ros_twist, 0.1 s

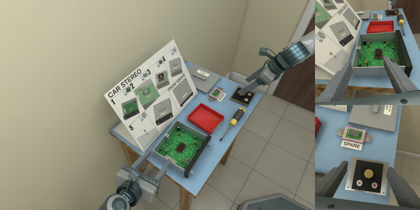R 508 -367 76, 48 0 -87, -1 -100 -1, 88. L 639 167 103, 10 -88 -47, -99 -11 0, 70. Base. Camera 406 423 815, 40 -50 -77, -82 -56 -7

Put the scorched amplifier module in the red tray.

right_twist: {linear: {x: 0.069, y: 0.209, z: 0.027}, angular: {x: 0.01, y: -0.01, z: 0.82}}
right_gripper: {position: 0.082}
left_twist: {linear: {x: 0.000, y: 0.000, z: 0.000}, angular: {x: 0.00, y: 0.00, z: 0.00}}
left_gripper: {position: 0.070}
cmd_vel: {linear: {x: 0.000, y: 0.000}, angular: {z: 0.00}}
